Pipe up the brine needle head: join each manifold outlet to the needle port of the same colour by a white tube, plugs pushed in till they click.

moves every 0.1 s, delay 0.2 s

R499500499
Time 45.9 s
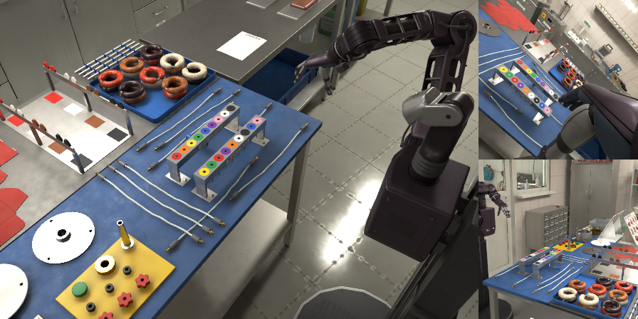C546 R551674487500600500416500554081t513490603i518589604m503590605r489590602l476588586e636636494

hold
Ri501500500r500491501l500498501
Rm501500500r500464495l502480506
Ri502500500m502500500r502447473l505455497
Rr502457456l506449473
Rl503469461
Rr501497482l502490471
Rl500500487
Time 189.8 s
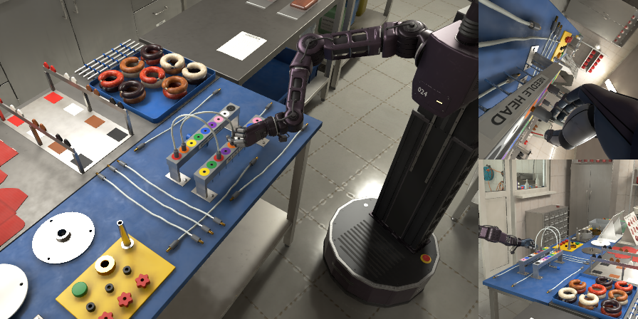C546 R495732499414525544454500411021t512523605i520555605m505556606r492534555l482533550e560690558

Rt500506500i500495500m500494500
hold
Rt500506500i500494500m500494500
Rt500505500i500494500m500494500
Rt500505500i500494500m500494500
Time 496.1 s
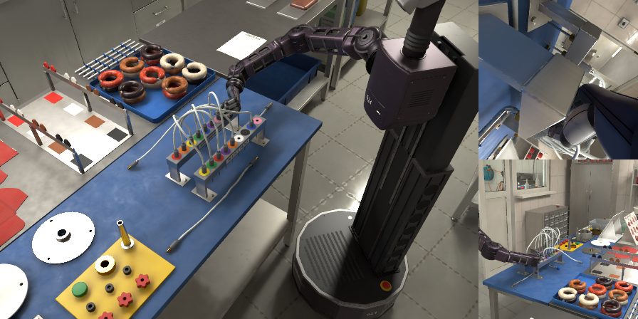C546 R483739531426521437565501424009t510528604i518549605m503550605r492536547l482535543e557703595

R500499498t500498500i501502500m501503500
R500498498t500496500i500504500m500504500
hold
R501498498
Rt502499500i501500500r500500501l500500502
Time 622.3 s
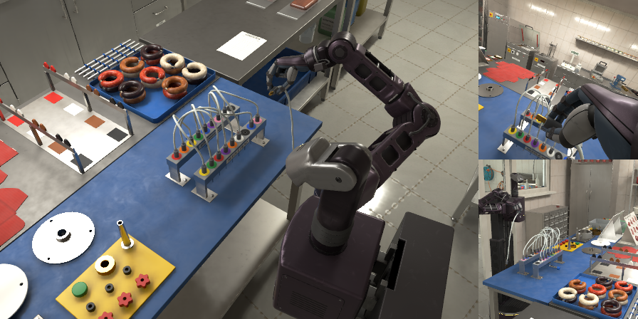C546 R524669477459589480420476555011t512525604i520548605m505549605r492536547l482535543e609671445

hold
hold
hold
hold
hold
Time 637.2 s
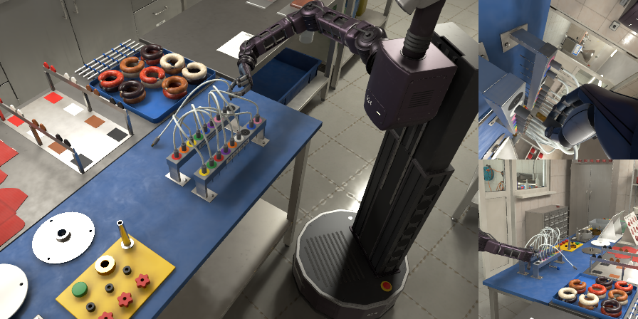C546 R494726546426524437565500424011t514526604i521549605m505549605r492536547l482535543e568686607

hold
Rt500517494m499493496
hold
R500500499
hold
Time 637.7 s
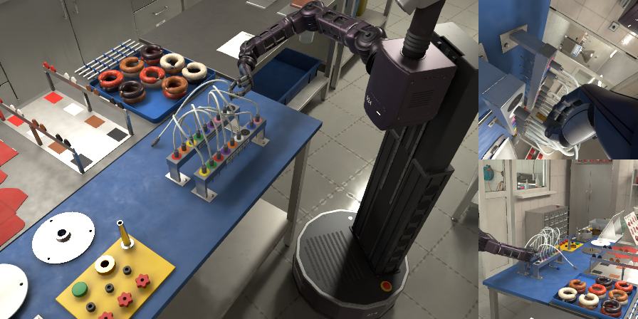C546 R494726546427524437565500424011t513526604i521549605m505549605r492536547l482535543e568686607

hold
hold
hold
R500504499501500501500
R501510499
R501517500502500501500
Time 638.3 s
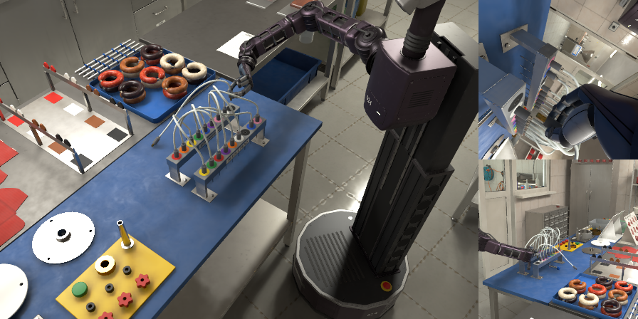C546 R494727546427524436565500424011t513526604i521549605m505549604r492536547l482535543e568686607

R501521500502501501500
R501518500502501501500
R501514499e495502497
R500508499
R500504499
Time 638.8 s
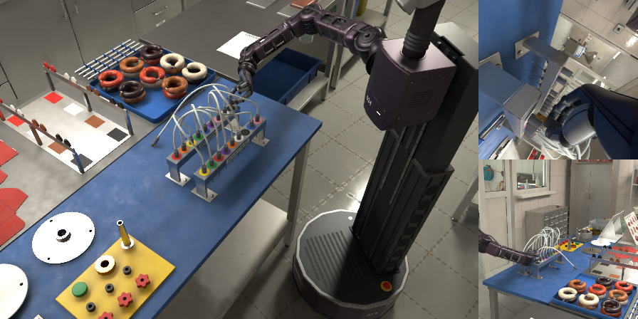C546 R494734546426524438565503424011t513526604i521549605m505549604r492536547l482535543e567689606

R501502499
hold
hold
hold
hold
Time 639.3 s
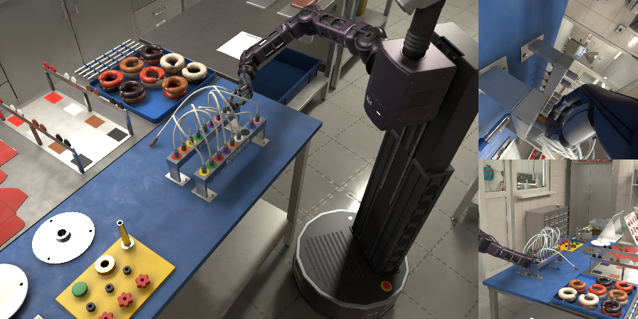C546 R494737546426524438565503424011t513526604i521549605m505549604r492536547l482535543e566689605

hold
R500502500t500520493i497489496m500492497
R500505500t501525490i497486494m500490495
R500507500m500489495
R499508500t503528487i497484493m500487493
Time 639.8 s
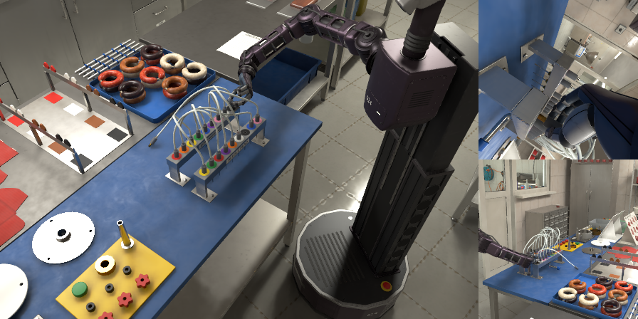C546 R494737546426524438565503424011t513526604i520549605m505549604r492536547l482535543e565689605

R498509500t505531485i496482492m499485492
R498509500t505534482i496481491m498484491
R498507501501500500500
R498507501t506534482
hold
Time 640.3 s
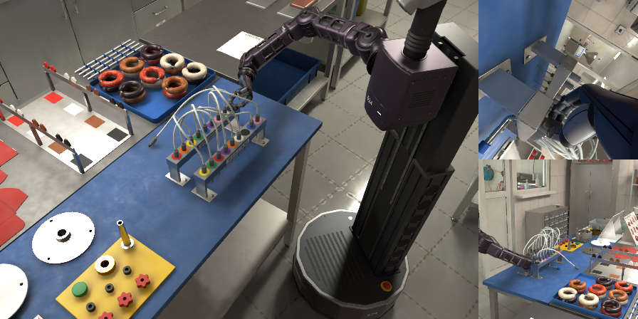C546 R494739546426524437565503424009t511527604i522548605m507549605r492536547l482535543e565690604

hold
hold
R498504501t504519493i497490496m499491496
R498502500t501500500i500499500m500499500
R499501500t500498500i500502500m500502500
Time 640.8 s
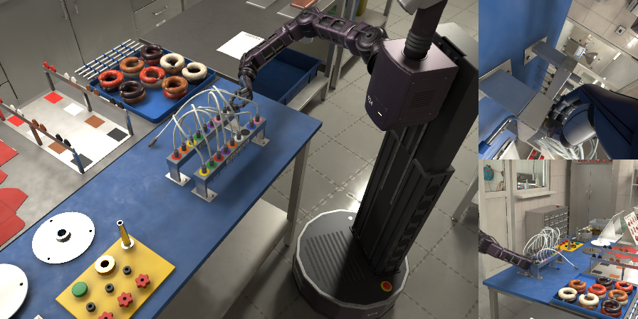C546 R494739546426524437565503424009t510527604i522548605m506549605r492536547l482535543e564691604

R499500499t500496500i500504500m500504500
Rt501496500i500506500m500505500r500500501l500500501
R500498498t502497500i499506499m499505500r500500503l501498502
Rt502500500i499503500m499502500r500499503l500498504
R501498499i499501500r500498505l500499503
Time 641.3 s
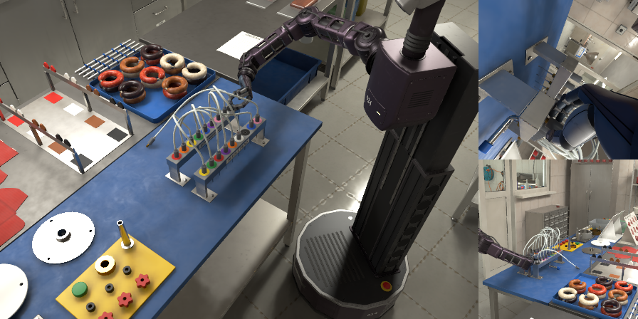C546 R494739546426525438565504424018t510523604i522553605m507554605r492536547l482535543e565690604

R500497499r500499503
R500494499499500500500i499499500r500500503l500501503
R498487498498500499500r500500502
R497482497497500498500l500500501
R496483496r500500501l501500501
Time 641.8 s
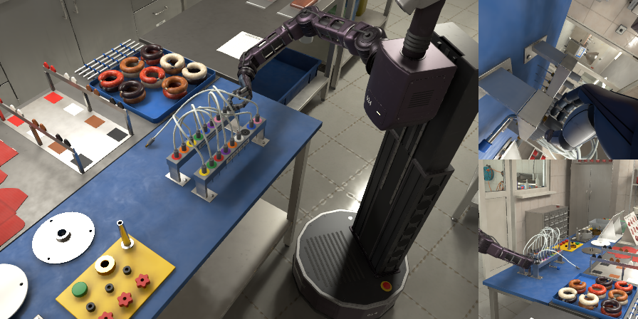C546 R493738546426524438565503424021t512523604i520556605m506556605r492535553l482533547e565690604

R497488496r500500501
hold
Rr500499501l500499501
hold
Rt500504500i500495500m500496500
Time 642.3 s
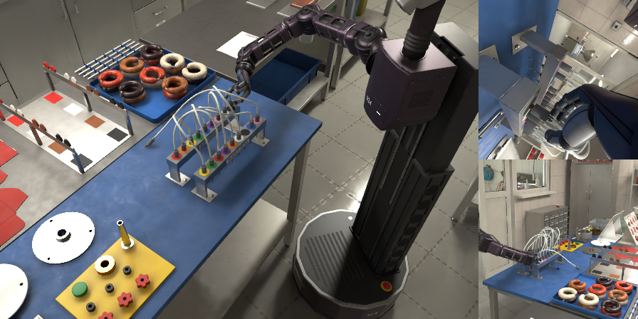C546 R492732545426524437565500424020t512523604i520555605m506556605r492535555l482534549e565688605

hold
Rt500504500i500495500m500495500
Rt500503500i500495500m500495500
Rt500503500i500495500m500495500
Rt500503500i500494500m500495500
Rt500504500i500494500m500495500
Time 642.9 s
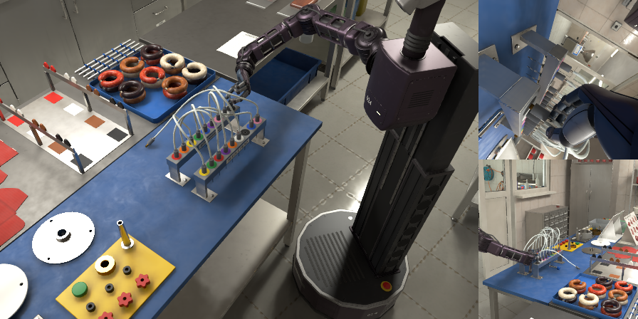C546 R492732545426524437565500424010t512527604i520549605m506550605r492534555l482533550e565688605

Rm500495500
Rt500504500i500499499m500495500
Rt500505500i499499499m500494500
Rt500504500i499498499m499496499
Rt501509497i498491497m499495497
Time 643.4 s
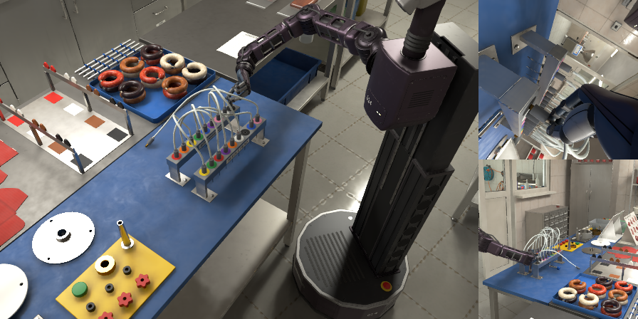C546 R492732545426524437565500424002t513529605i521545606m506544606r492534555l482533550e565688605

R499499499t502517494i497488495m498491495r500500498l501500498
Rt503522491i496486494m499489494
Rr500500497
Rl501500498
Rt502520492r500500498
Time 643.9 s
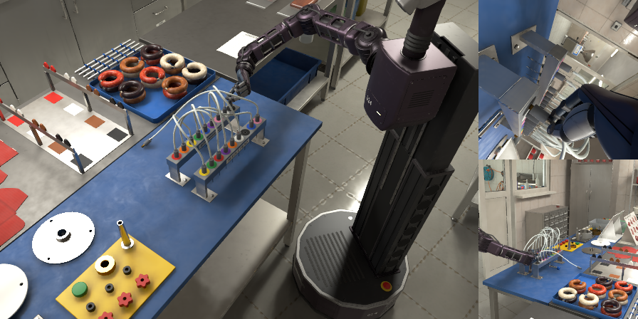C546 R492732545426524437565500424000t512531605i520543606m503542606r492534554l482533549e565688605

R500500500r500500498l500500498
Rr500500498l500500498
Rr500500498l500500498
Rr500500498
Rr500500498l500501498
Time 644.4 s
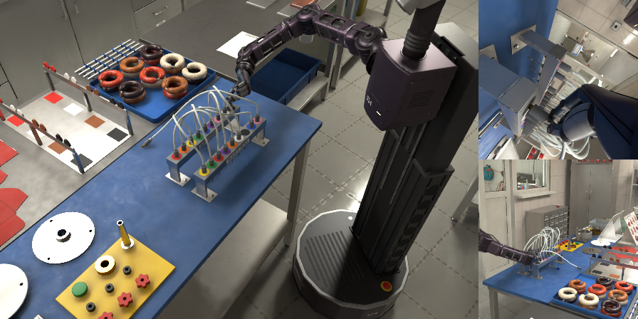C546 R492732545426524437565500424000t513531605i522542606m502541605r492533551l483533546e565688605

R500501500r500501498
R500504501
R500507501l500501499
R501510502r499501499
R500514502
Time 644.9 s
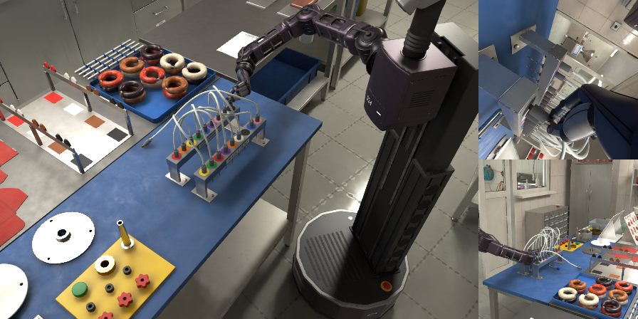C546 R492732545426524437565500424000t513531605i522542606m502541605r492534548l482534543e565688605

R499517502l500501500
R499519502r500501499
R499520503
R497518503
Rr500501500
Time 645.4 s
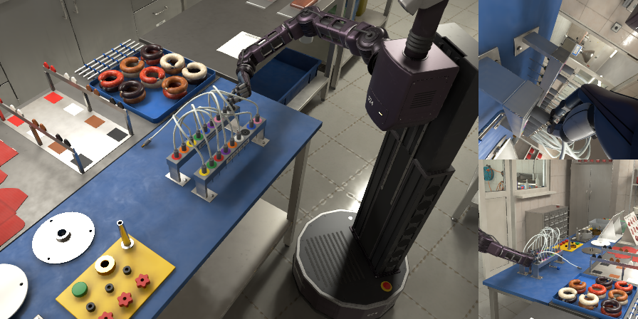C546 R492734545426522436565500424000t512532604i521542606m502541605r491535547l482535543e564690604

R497517504
hold
hold
hold
hold
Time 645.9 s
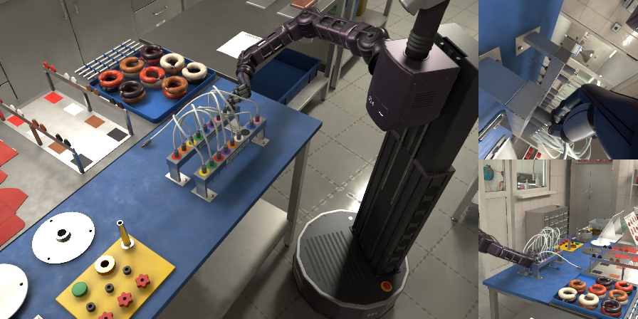C546 R492734544426521436565500424000t511531604i521541605m502540605r492536547l482535543e563691603

hold
hold
hold
hold
hold
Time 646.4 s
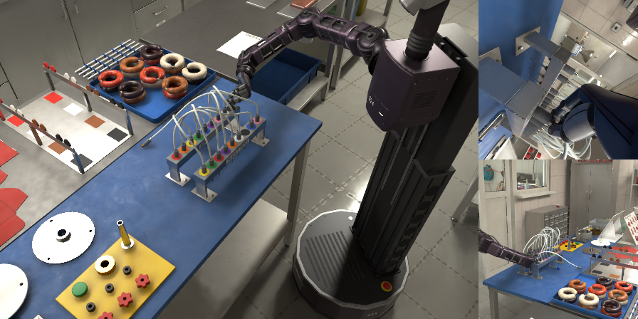C546 R492734544426521436565500424000t510531604i521541605m502540605r492536547l482535543e563691603

hold
hold
hold
hold
hold
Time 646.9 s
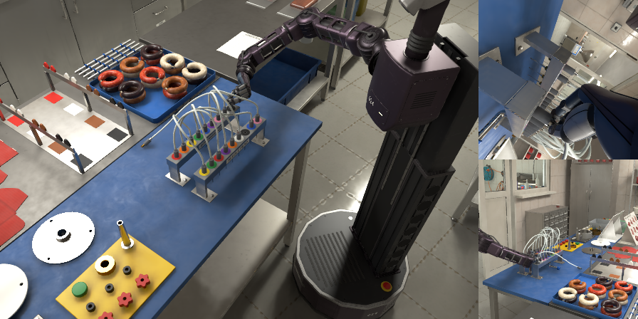C546 R492734544426522436565500424000t510532604i521542605m502540605r492536547l482535543e563691603

hold
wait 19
R498515505
R499514505t504516494i497491496m502495496r500500501
R499512505t503504498i500502500m503504499r500499504l501498502
R500508504t502491500i500513500m503516500r500498506l500499504
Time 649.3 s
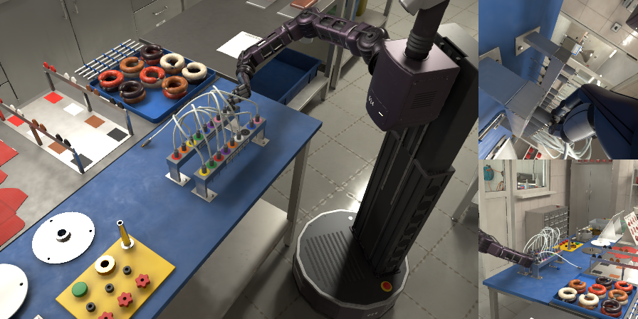C546 R492734544426522436565500424000t510532604i521542605m502540605r492536547l482535543e563691603

R501503504t502486501i499513500m502519501r500498506l501498506
R502497503t502485501i500518499m501515501r500499504l500499504
R502489499t501493500i499512498l500499503
R503489496i500507499r500500502
R503493497i500500501r500500501
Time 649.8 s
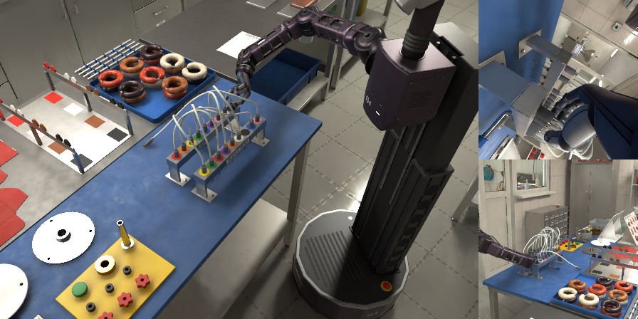C546 R492735547426524437565500424027t512519604i520559605m505559605r492534554l482533549e565690604

Ri500497501
hold
R503499501i500498500
R506496503
R510492506
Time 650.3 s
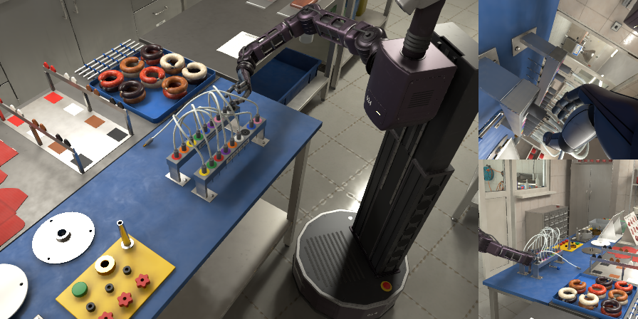C546 R493732546426524437565500424029t513519604i520560605m505560605r492534555l482533550e566688605

R511488509499501500500
R511480513498504501500
R508471516497509502500
R502460517496514504500
R496452517495519505500
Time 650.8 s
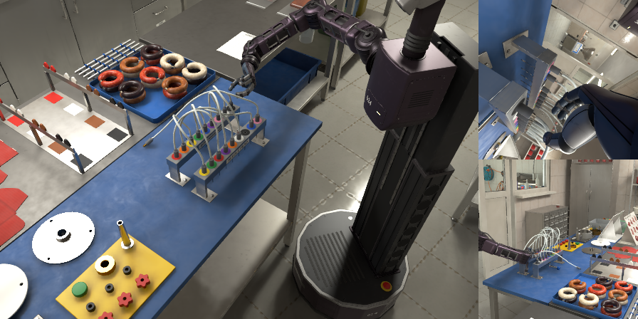C546 R497726550424523439562499422028t513519604i520560605m505560605r492534555l482533550e571685608

R491445516495523507500
R488439517494526508500
R487438517495526509500
R486439517495526509500
R486440516496526509500
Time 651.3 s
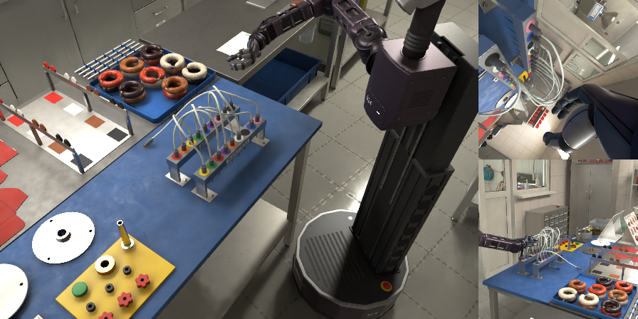C546 R493701560406510468532497405028t513519604i520560605m505560605r492534555l482533550e585675614

R486443515497525509500
R489455512498520508500
R492469508499514505500
R494477506499510504500
R495479505500509503500
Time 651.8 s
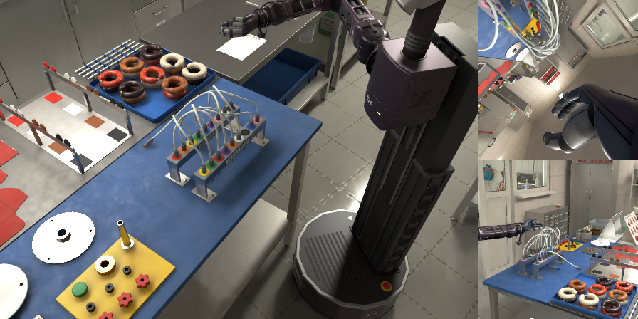C546 R486675569400496506495493400028t513519604i520560605m505560605r492534555l482533550e592673616

R495481503500508504500
R496484502500507503500
hold
R500496499
hold
